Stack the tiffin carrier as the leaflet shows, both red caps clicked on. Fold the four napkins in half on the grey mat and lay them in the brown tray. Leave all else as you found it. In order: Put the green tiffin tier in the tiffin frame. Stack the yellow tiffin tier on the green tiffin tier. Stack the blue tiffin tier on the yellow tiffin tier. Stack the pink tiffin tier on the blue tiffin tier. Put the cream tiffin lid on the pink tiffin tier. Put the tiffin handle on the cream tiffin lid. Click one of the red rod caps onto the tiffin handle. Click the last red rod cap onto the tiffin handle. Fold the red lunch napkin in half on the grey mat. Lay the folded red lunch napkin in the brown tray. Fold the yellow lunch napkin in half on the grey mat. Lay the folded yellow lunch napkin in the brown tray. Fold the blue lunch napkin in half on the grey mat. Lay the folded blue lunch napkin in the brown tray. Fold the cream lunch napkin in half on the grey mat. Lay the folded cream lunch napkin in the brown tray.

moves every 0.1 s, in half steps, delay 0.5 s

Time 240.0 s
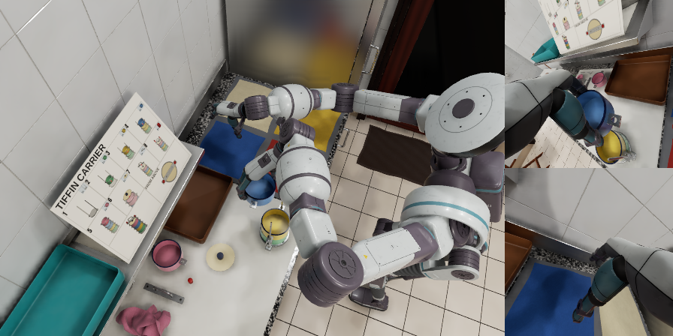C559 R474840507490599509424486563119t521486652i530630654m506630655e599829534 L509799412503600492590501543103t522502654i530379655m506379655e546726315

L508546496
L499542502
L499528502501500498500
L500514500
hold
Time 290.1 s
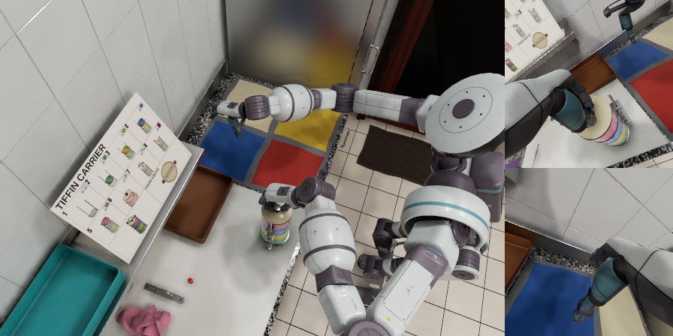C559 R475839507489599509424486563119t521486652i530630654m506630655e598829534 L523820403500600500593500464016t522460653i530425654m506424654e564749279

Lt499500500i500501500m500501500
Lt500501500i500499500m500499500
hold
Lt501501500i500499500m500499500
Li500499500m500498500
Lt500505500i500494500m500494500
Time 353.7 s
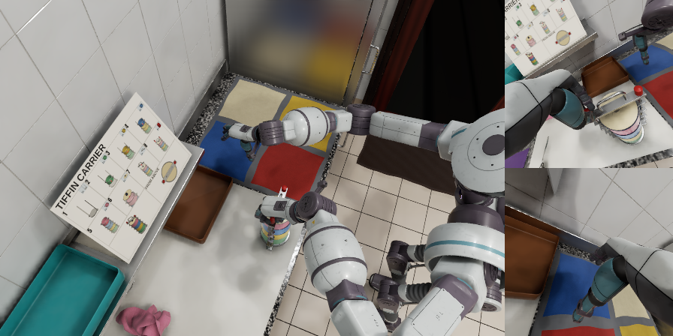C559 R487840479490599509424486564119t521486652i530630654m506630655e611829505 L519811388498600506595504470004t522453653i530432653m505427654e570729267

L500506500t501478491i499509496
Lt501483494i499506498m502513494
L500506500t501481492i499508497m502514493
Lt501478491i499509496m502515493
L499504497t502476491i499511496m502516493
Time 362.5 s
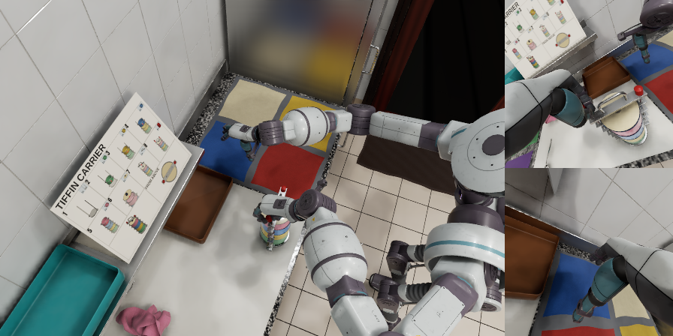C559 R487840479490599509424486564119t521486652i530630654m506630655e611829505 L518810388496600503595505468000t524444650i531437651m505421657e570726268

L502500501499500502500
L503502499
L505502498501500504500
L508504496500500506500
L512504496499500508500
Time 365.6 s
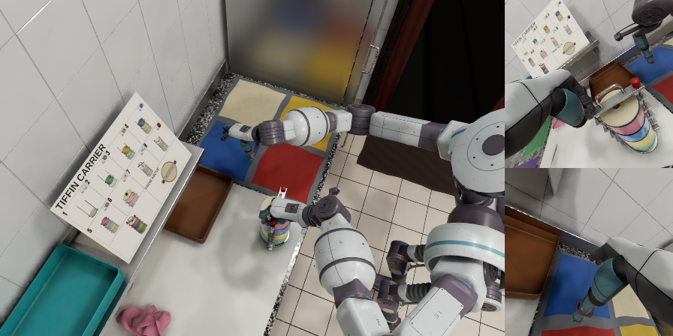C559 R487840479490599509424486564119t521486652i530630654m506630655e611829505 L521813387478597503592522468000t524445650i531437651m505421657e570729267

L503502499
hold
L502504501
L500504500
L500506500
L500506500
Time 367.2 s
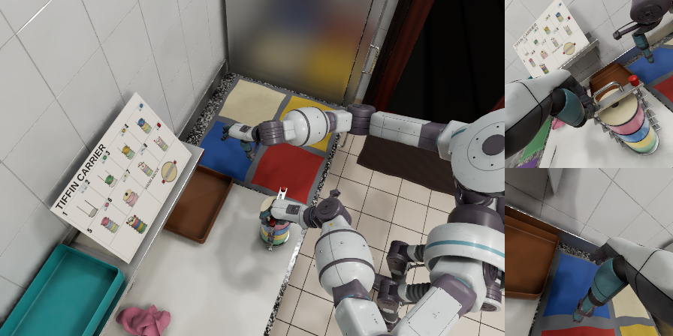C559 R487840479490599509424486564119t521486652i530630654m506630655e611829505 L521815387476597503592524468000t524444650i531437651m505421657e569730267

L501500498t499489496m501512496
Lt495517503m500491500
Lt495519503m500493499
Lt496520503i499507497m501493499
Lt498518501m500492499
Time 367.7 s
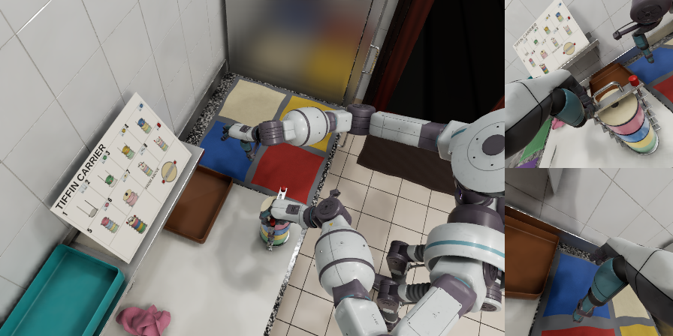C559 R487840479490599509424486564119t521486652i530630654m506630655e611829505 L521815387476597503592524468000t524444650i531437651m505421657e569730267

Lm500493499
Lt499506499m500495499
hold
hold
Lt500499500
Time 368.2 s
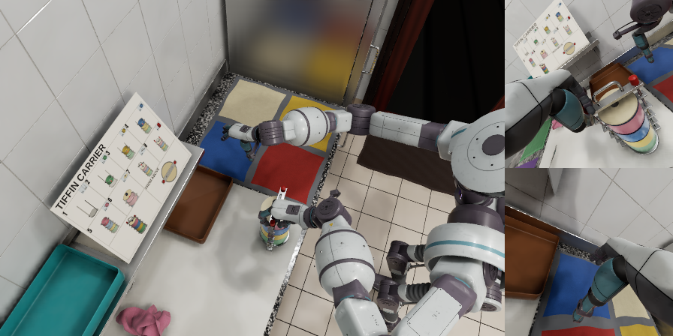C559 R487840479490599509424486564119t521486652i530630654m506630655e611829505 L521815387476597503592524468012t519462653i530445648m505414656e569730267

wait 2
L499498502
L501496503
L501492503
L501488503
L497484501
L497484501499500497500
L496486501499500491500
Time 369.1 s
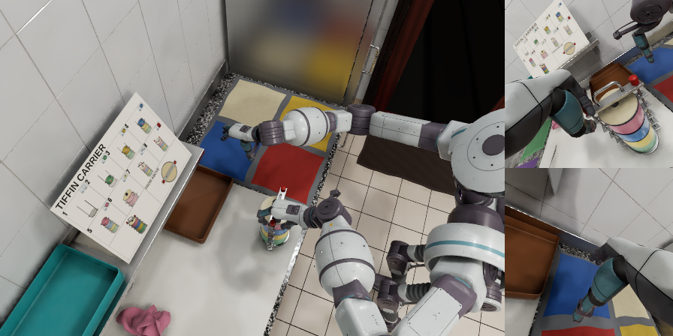C559 R487840479490599509424486564119t521486652i530630654m506630655e611829505 L521815387476597503592524468024t517472653i529447647m505408655e569730267

L494488500499500485500
L490490499496498482500
L490492499497498480500
L489492500497498480500
L491494501498500482500
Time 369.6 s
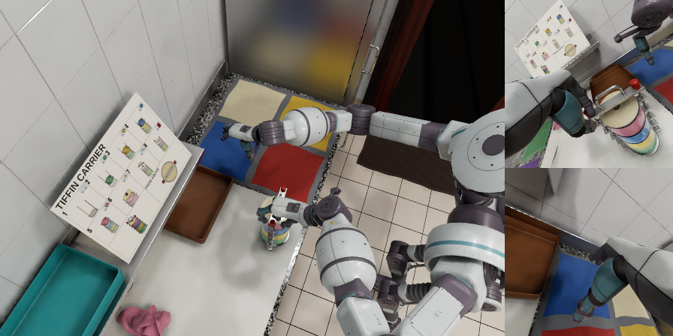C559 R487840479490599509424486564119t521486652i530630654m506630655e611829505 L521812387477597503592523468024t517472653i529447647m505408655e570728267

L494494500498500487500
L496498499499500491500
L498498499
hold
hold
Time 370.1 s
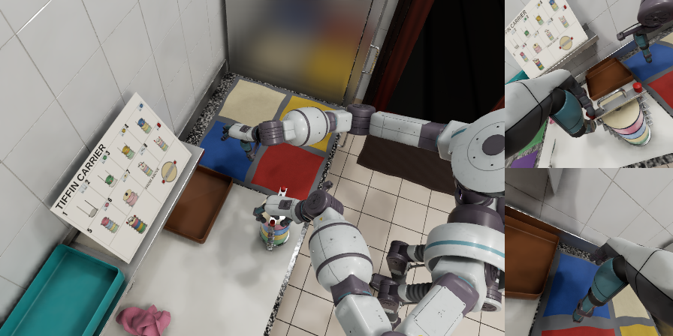C559 R487840479490599509424486564119t521486652i530630654m506630655e611829505 L520810387492600501595508469024t517472653i529447647m505408655e571725268

hold
Lt504499500i500469507m501506499
hold
Li500472506m500505500
hold
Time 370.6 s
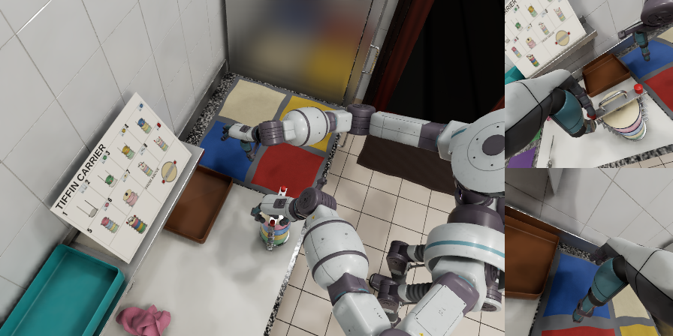C559 R487840479490599509424486564119t521486652i530630654m506630655e611829505 L519809387499600500595501469024t517472653i529447647m505407655e571723269

L500502500
L500504500i500499500
L500506500
L500508500
L500512500
L500512500
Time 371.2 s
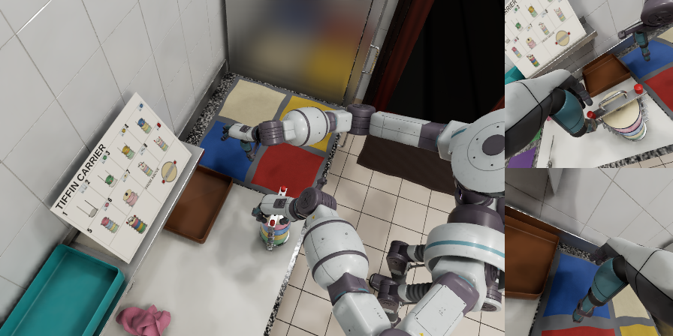C559 R487840479490599509424486564119t521486652i530630654m506630655e611829505 L519809387498600500595502469036t521471653i530414655m506413654e571723269

L500512500
L500510500
L500510500
L499508502
hold
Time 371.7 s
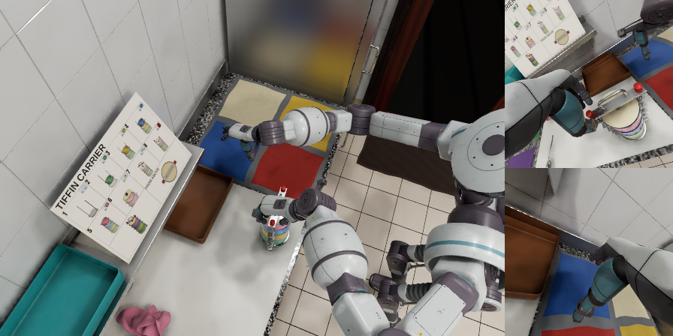C559 R487840479490599509424486564119t521486652i530630654m506630655e611829505 L519811387499600500595501469037t521471653i530414655m506413655e570724270

hold
hold
Lt500498501i500505500m500504500
Lt500496501i500506500m500505500
Lt500496500i500506500m500505500
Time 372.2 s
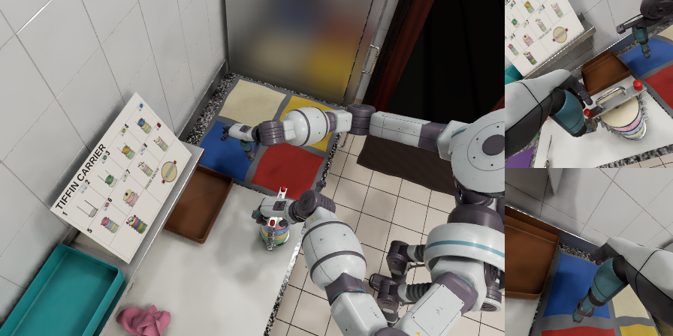C559 R487840479490599509424486564119t521486652i530630654m506630655e611829505 L519813387499600500595501469037t521471653i530414655m506413655e569725270

Lt500494500i500507500m500505500
Lt500494500i500506500m500505500
Li500507500m500505500
Lt500495500i500507500m500505500
Lt500494500i500507500m500505500
Lt500494500i500507500m500505500
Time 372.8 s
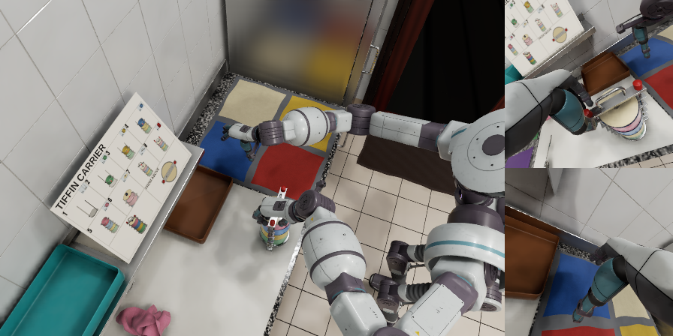C559 R487840479490599509424486564119t521486652i530630654m506630655e611829505 L519813387498600500595502469029t521468654i530419655m506418655e569725270

Lt500494500i500507500m500506500
Lt500498499i500503499m500501499
Lt501488496i500509496m501504498
Lt502477491i500514493m501507496
Lt502475490i499516493m501509496
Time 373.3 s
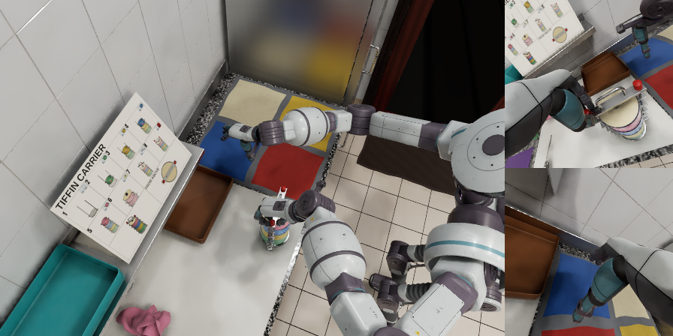C559 R487840479490599509424486564119t521486652i530630654m506630655e611829505 L519813387498600500595502469012t522460654i529429655m506425655e569725270

Lt502481493i499510496m500508496
Li499506497m501511495
Lt502483494
hold
hold
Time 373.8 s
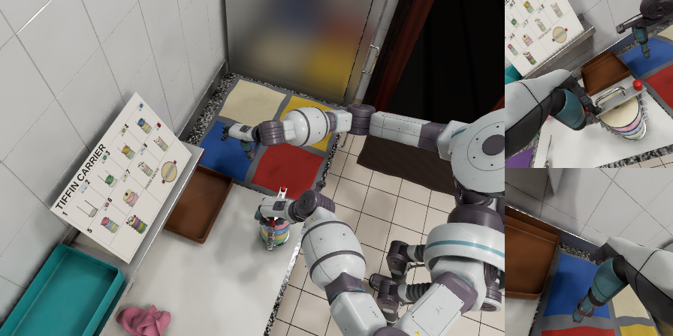C559 R487840479490599509424486564119t521486652i530630654m506630655e611829505 L519813387498600500595501469004t522456653i530435654m506427655e569725270

hold
L500502500
L500508500
L500514500
L498518499t502481494i499507498m501512495
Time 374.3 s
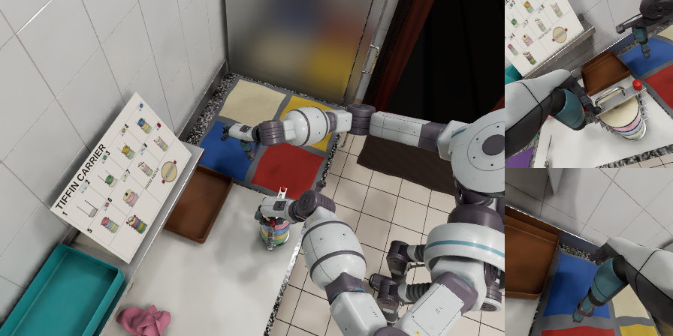C559 R487840479490599509424486564119t521486652i530630654m506630655e611829505 L519813387499600500595501469002t522454652i530438653m506426655e569725270

L499520497t502478492i499509497m501513495
L499520497t503476491i499511496m501514494
Lt503474490i500511495
L499522497t503474489i500514493m501511495
Lm501511496
L498520499
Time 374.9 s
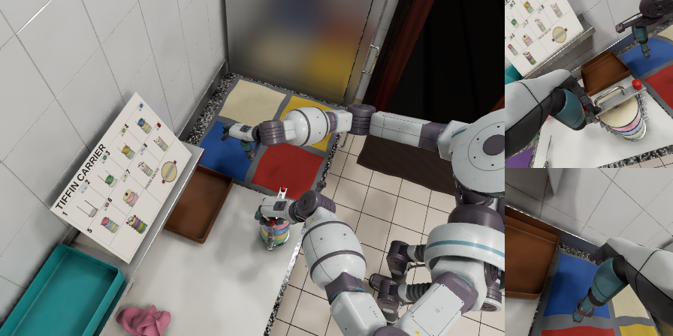C559 R488839479489599509424486564119t521486652i530630654m506630655e611829505 L519814388498600500595502469002t522454652i530438653m506426654e569725270

L496520501t502476490i499503498
L496522501
hold
hold
L496510501501500498500
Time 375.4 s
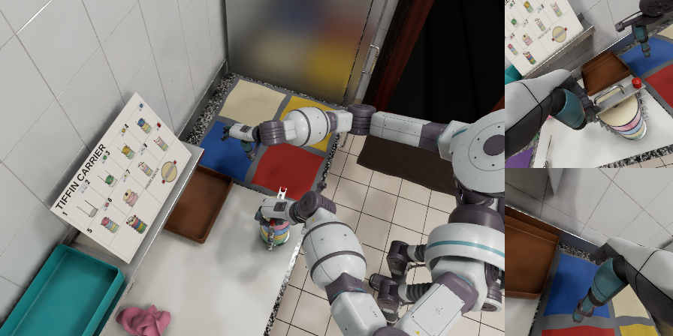C559 R488839479489599509424486563119t521486652i530630654m506630655e611829505 L519815387497600500595502469000t523452652i530448649m506425654e569725270

L497516501
hold
L499516502499498496500
hold
L497516501
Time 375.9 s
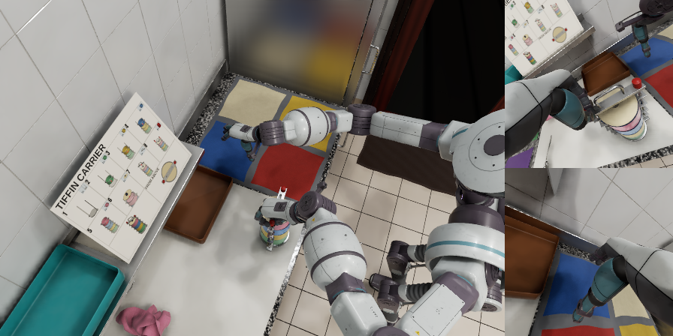C559 R488839479489599509424486563119t521486652i530630654m506630655e611829505 L519815387497600500595503469000t523451651i530447649m506425654e569725271

hold
hold
L497512501
L499508502
hold
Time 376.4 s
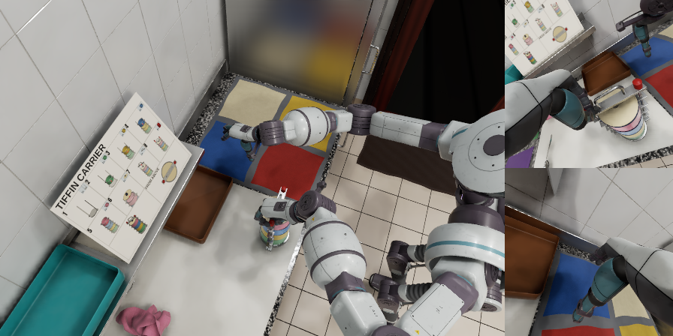C559 R488839479489599509424486563119t521486652i530630654m506630655e611829505 L519815387497600500595502470000t523451651i530447649m506425654e569725271

hold
hold
L497506501
L497502501
hold
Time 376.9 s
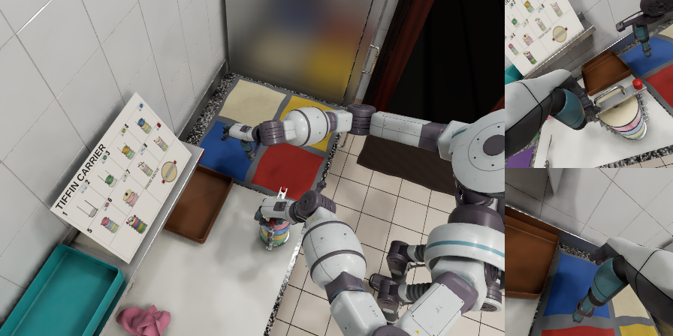C559 R488839479490599509424486564119t521486652i530630654m506630655e611829505 L519814387498600500595502470000t523451651i530447649m506425654e569725271

L499502502
hold
hold
hold
L499500502
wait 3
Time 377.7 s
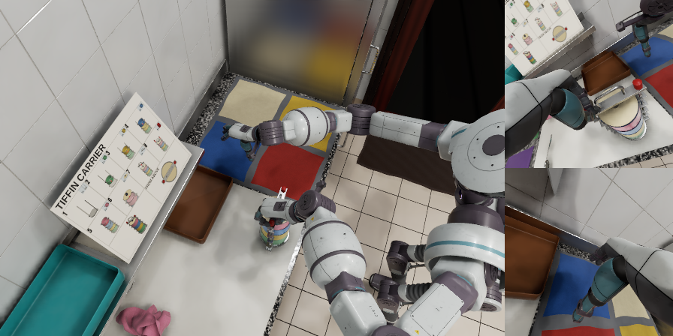C559 R487839479490599509424486564119t521486652i530630654m506630655e611829505 L519814387498600500595502470000t523451652i530446649m506424655e569724271

hold
hold
L499498502
Li499505498m501514495
hold
L500498500t501479492i499503499m501513495
Lt502476490i499505497m501514494
hold
Li500506497m501515494
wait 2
Lt504475490
L500498500
L500496500
L501494498
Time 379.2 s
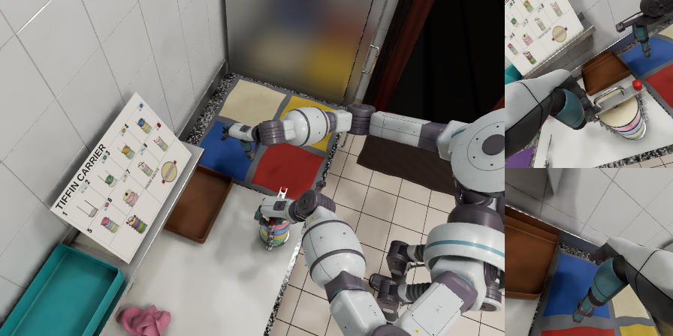C559 R487840480490599509424486564119t521486652i530630654m506630655e611829505 L519814387498600500595502470000t521452652i529447649m505424655e569724271

L501494498t506473489
L501494498m502516494
hold
hold
Li499507497
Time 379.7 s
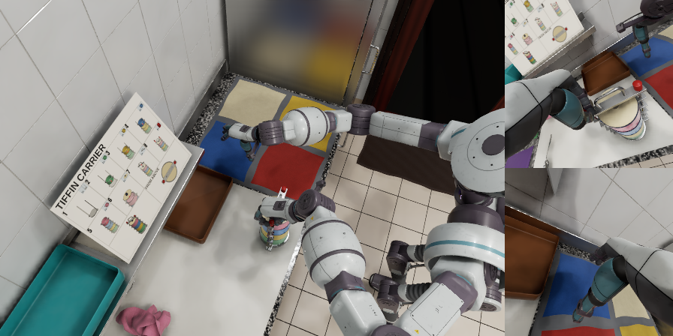C559 R487840480490599509424486564119t521486652i530630654m506630655e611829505 L519814388499600500595501470000t519453652i530446650m505424655e569724271

hold
hold
Lt504486495i500504498m500509496
Lt501500500i501500500m500501500
Li500499500m500499500
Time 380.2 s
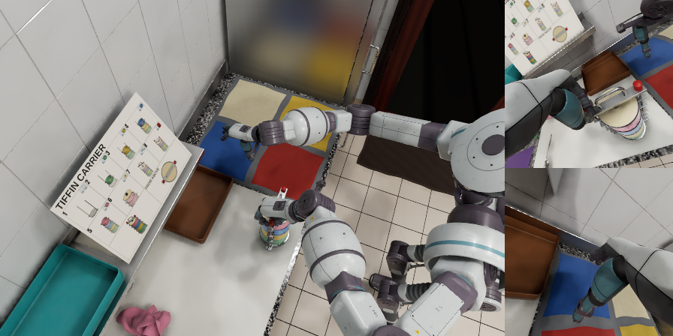C559 R487840479490599509424486564119t521486652i530630654m506630655e611829505 L519814387499600500595501470000t518453652i530446650m506424656e569724271

Lt501500500i500498500
Lt502500499i500498500m500499499
Li500497500
Lt502504500i501493501m501496499
Lt503507501i500485503m500494499
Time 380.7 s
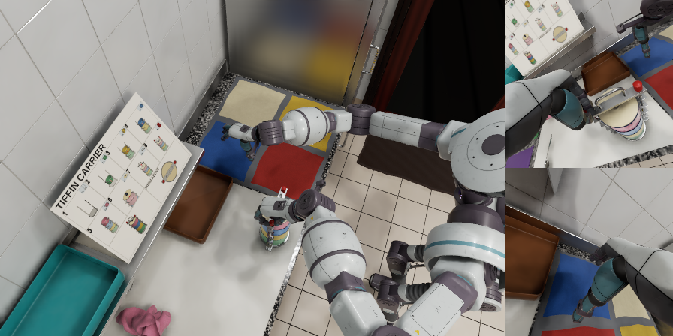C559 R487840479490599509424486564119t521486652i530630654m506630655e611829505 L519813388499600500595501470000t517455653i530446650m506423657e569724271

Lt504510501i501475505m500491498
L498500499t503511501i500475505m500492499
Lt502510500i499469502m500493499
Lt501507500i499484501m500497500
Li500495500m500501500
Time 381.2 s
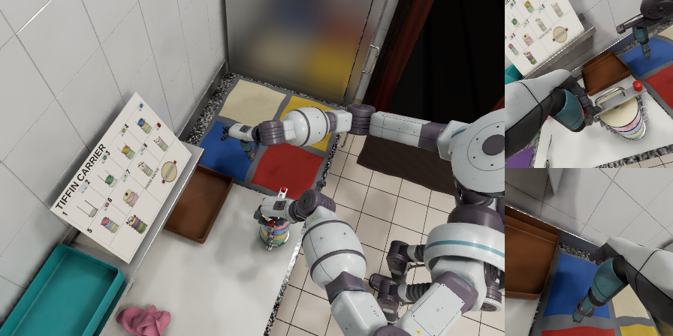C559 R487840479490599509424486564119t521486652i530630654m506630655e611829505 L519813387499600500595501470006t517458652i530443649m506419656e569724271

Li500504500
L500494500m500502500
L500482500i500502500
L500464500
L501446498
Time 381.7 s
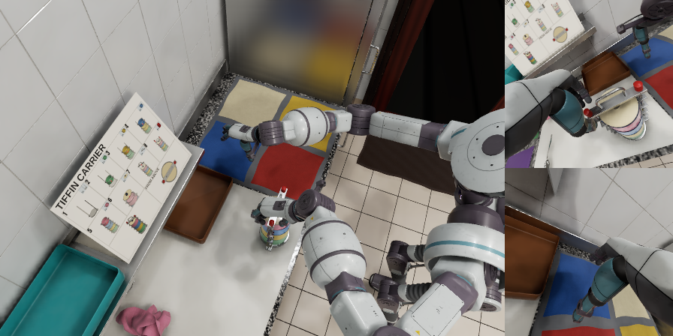C559 R487840479490599509424486564119t521486652i530630654m506630655e611829505 L519813387499600500595501470043t521471653i529407654m506409654e569724270

L504440484
L510442461501500503500
L516454438
L518470419501500503500e549560411
L519482411501502503500
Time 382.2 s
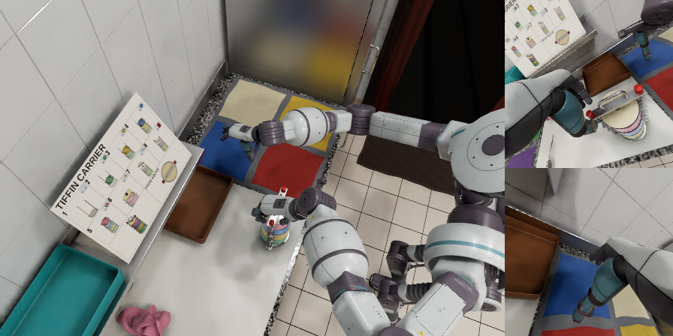C559 R487840479490599509424486564119t521486652i530630654m506630655e611829505 L519808387499600500595501470041t521472653i530411654m506411654e571723270

L519490411
L522494414501502503500
L523504417502502505500
L526514420502504507500
L526522427501506509500
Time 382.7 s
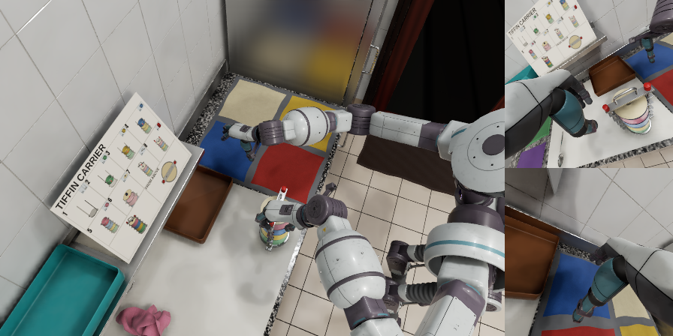C559 R487840479490599509424486563119t521486652i530630654m506630655e611829505 L522796374496600501595504470040t521472653i530411654m506411654e580727257

L523526436501508509500
L523530440501508509500
L522530444501508509500
L518524455502506507500e546634497
L513516469501504504500
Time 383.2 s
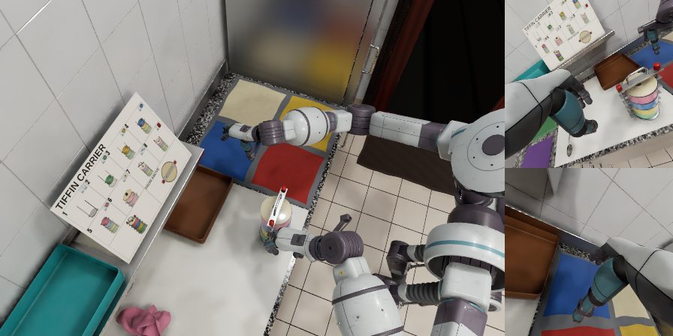C559 R487840480490599509424486564119t521486652i530630654m506630655e611829505 L528797353492600504594509467040t521472653i530411654m506411654e594757235

L508508484
hold
hold
hold
hold
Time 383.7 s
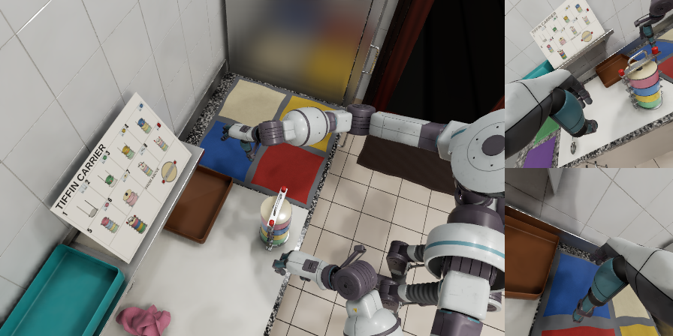C559 R487840479490599509424486563119t521486652i530630654m506630655e611829505 L533803340484599507591517462040t521472653i530411654m506411654e606801229

Re498514489
Re497538467
Re495558447
Re494562439
R499502497e494560434
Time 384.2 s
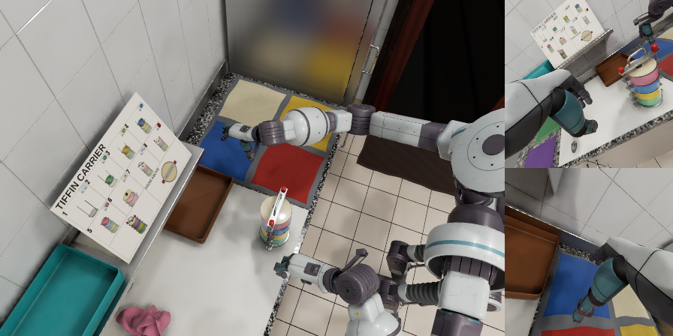C559 R487840480490599509424486564119t521486652i530630654m506630655e611829505 L534804338484599507591517461040t521472653i530411654m506411654e608805229

R499500497e491554429
Re493550425
Re492546423
Re490542420
Re491538418
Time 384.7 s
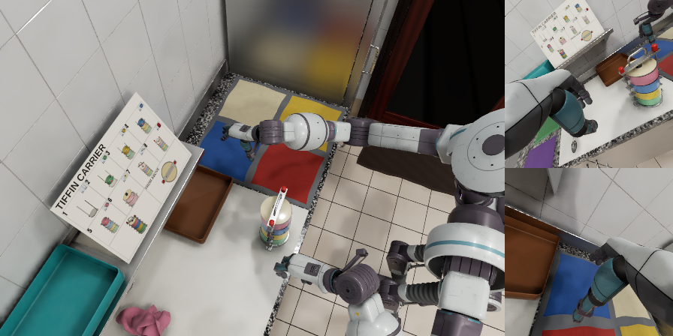C559 R487840480490599508424487564119t521486652i530630654m506630655e611838497 L534804338484599507591517461040t521472653i530411654m506411654e608805229

Re492524438
hold
hold
hold
L500500500 B499499500
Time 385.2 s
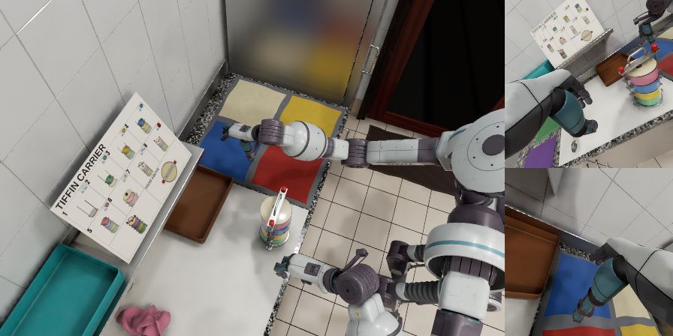C559 R487840479490599508424487564119t521486652i530630654m506630655e609851478 L534804338484599507591517461040t521472653i530411654m506411654e608805229

B495495500
B488488500
B479481500
B472474499
R509494503 B467469499
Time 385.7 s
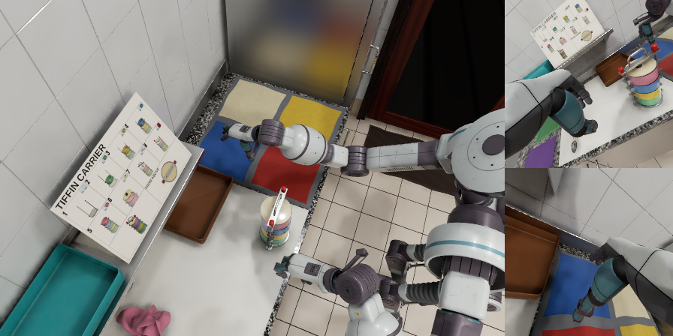C559 R487840479490599509424487564119t521486652i530630654m506630655e608854470 L534804338484599507591517461040t521472653i530411654m506411654e608805229

B464465499
B462464499
B463465499
B466468499
B471472499
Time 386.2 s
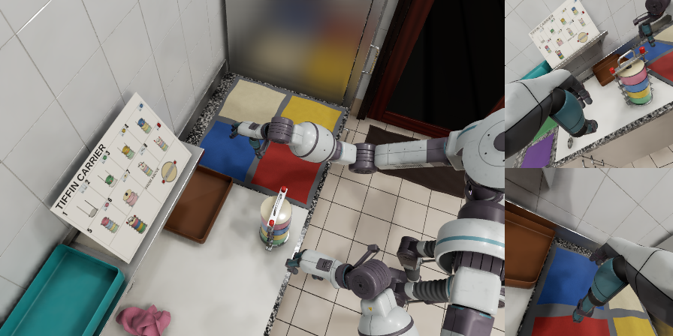C559 R499840484490599509424487564119t521486652i530630654m506630655e617854474 L545804343485599507590517461040t521472653i530411654m506411654e618805233

B477478499
B484485500
hold
hold
hold
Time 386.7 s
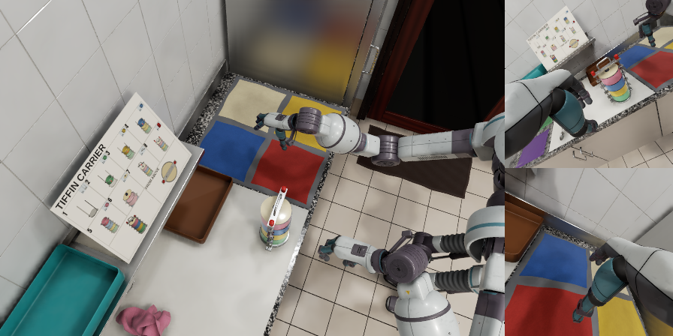C559 R523839494490599509424486564119t521486652i530630654m506630655e641854483 L569804352484598507590517461040t521472653i530411654m506411654e641805242

hold
hold
hold
hold
hold
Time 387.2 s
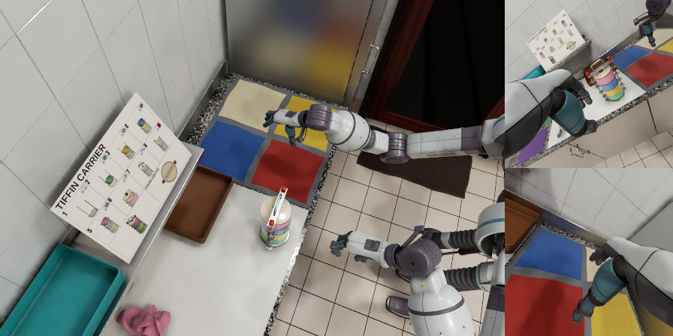C559 R530839496490599509424486564119t521486652i530630654m506630655e650854486 L576804355484598507590517461040t521472653i530411654m506411654e650805246

hold
hold
Le493520508
Le486538516
Le481546523
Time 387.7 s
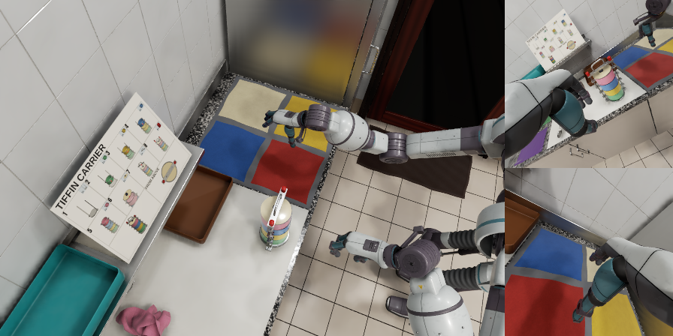C559 R530839496490599509424486564119t521486652i530630654m506630655e650854486 L576804355484599507590517461040t521472653i530411654m506411654e649805245

Le481546523
Le479548529
Le478552531
Le477552534
L500500500e476554538
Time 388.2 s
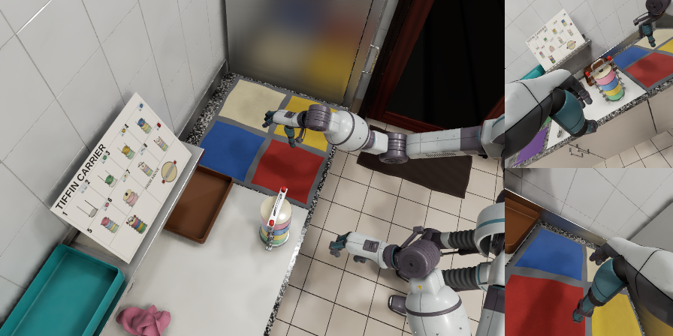C559 R530840496490599509424486564119t521486652i530630654m506630655e650854486 L576804355484599507590517461040t521472653i530411654m506411654e648809247

Le474556542
Le473558546
Le472558549
Le472556556
Le471554558
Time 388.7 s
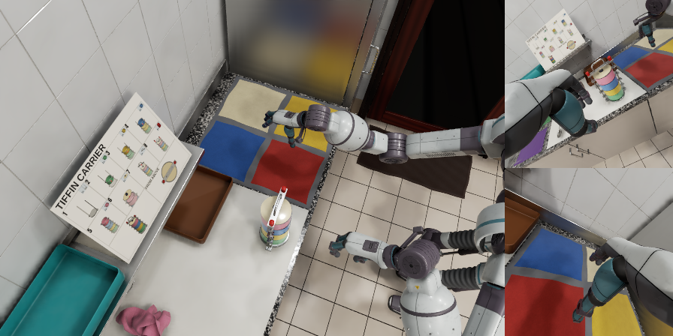C559 R530840496490599509424486564119t521486652i530630654m506630655e650854486 L576804355484599507590517461040t521472653i530411654m506411654e643822254

Le470552561
Le471550564
Le469548568
Le471544568
L500500500e471540568
